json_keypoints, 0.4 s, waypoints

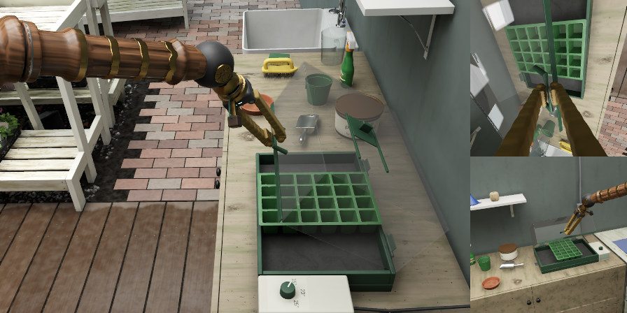R 703 540 287, 42 37 -83, -89 0 -46, 7. Camera 654 -444 983, -4 79 -61, 100 2 -4
{"arm": {"points": [651.9, 495.7, 386.0, 714.8, 540.2, 293.0, 690.5, 540.2, 280.6]}}

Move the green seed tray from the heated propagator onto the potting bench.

{"arm": {"points": [725.3, 494.6, 454.6, 782.9, 539.6, 358.9, 764.5, 539.6, 350.0]}}
